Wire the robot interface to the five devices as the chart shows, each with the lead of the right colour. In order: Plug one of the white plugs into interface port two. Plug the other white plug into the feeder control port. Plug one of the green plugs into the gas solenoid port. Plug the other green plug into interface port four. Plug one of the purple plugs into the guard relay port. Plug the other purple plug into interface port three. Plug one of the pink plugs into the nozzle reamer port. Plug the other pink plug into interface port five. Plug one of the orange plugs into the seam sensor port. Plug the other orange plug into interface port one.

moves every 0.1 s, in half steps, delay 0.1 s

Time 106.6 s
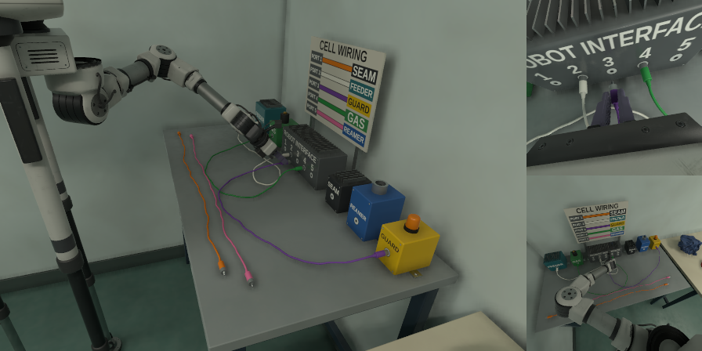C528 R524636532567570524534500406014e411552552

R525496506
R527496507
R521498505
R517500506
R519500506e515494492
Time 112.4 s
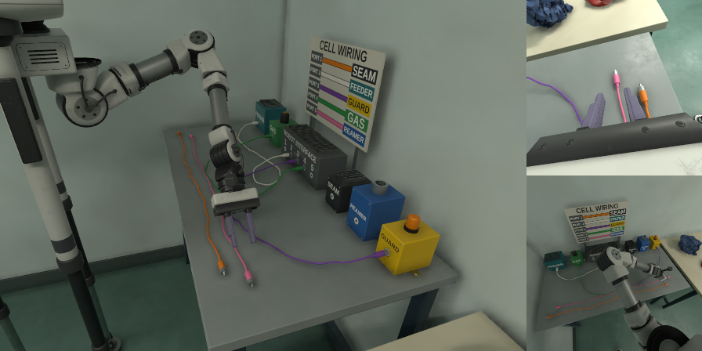C528 R490633406523570432405501468035e452536513

hold
hold
hold
R505508485
R511516468
R517526451
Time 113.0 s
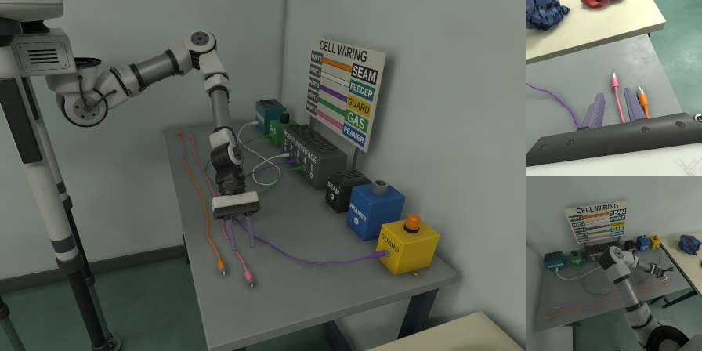C528 R491635403523570432405501469035e454539511

R519532445
R515534456
R509532473
R505530491
R501528496
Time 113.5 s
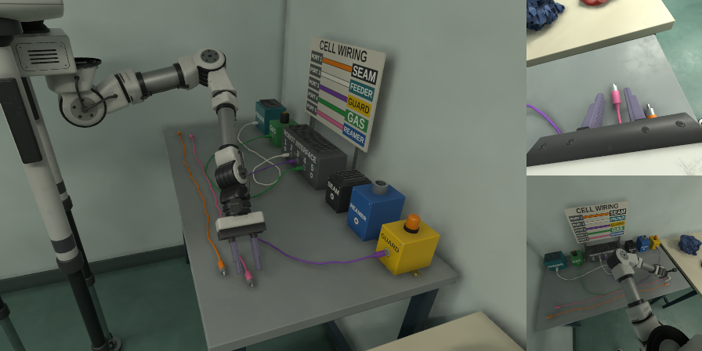C528 R494643394523570432405501469035e460550506

R500518500499500502500
hold
R500500500
R498500499500500500465
R500500500
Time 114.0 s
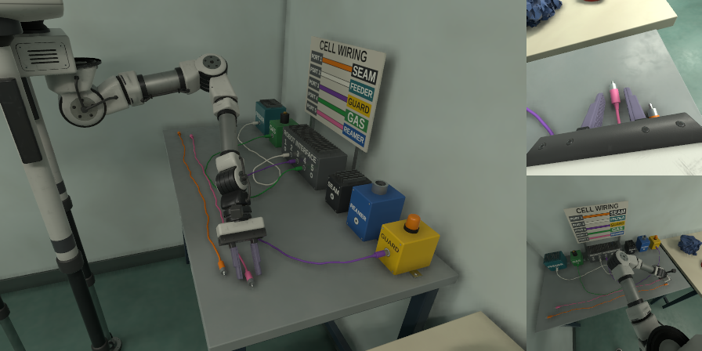C528 R494645394522570432405500469035e461552506

hold
hold
hold
hold
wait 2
R500480500e497476495
